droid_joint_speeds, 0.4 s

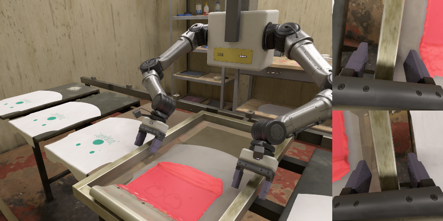R joints 66 13 -85 68 -149 61 68, 695 -36 36, 64 0 -77, 1 -100 0, 66. L joints 57 46 -70 76 -136 46 40, 689 362 34, 64 1 -77, 1 -100 0, 66. Torso joints 441. Camera 1243 550 500, -70 -61 -37, -65 76 -4

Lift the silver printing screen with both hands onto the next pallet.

[0.00, 0.00, 0.00, 0.00, 0.00, 0.00, 0.00, 0.75, 0.00, 0.00, 0.00, 0.00, -0.01, 0.01, 0.01, 0.72, 0.000]
